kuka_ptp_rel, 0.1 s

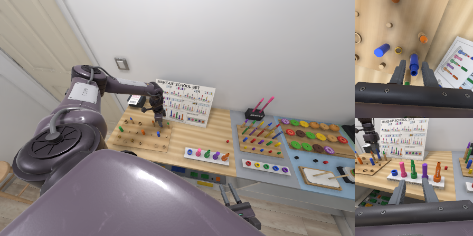R joints 23 62 -113 112 55 10 -144, 302 -103 143, 71 67 -22, 69 -73 0, 33. L joints 78 60 -114 79 -55 1 58, 456 415 78, -1 -1 -100, 79 61 -1, 33. Torso joints 888. Base. Head 34 53. Camera 117 42 771, 50 33 -80, 55 -83 0

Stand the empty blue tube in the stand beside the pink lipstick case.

L: PTP_REL {A1 -0.38, A2 -0.34, A3 -0.01, A4 -0.53, A5 0.34, A6 0.11, A7 -0.10}
